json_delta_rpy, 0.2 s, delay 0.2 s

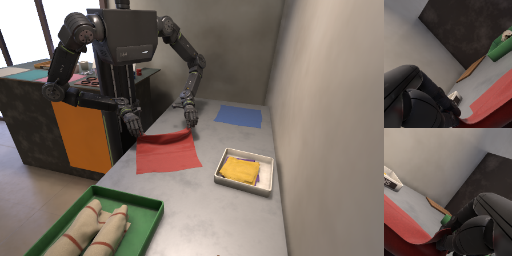R 290 -116 880, 62 -6 -78, 76 -20 62, 0, tips 13 38 105, 20 44 106, 3 39 105, -11 38 102, -23 40 92. L 397 97 887, 50 -37 -78, -63 47 -62, 0, tips 10 -35 104, 17 -40 105, 2 -38 105, -11 -38 102, -23 -40 92. Base. Camera 1061 -566 1383, -61 63 -48, 71 71 3

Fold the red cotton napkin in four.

{"left": {"position": {"x": -0.6, "y": 0.2, "z": -0.1}}}
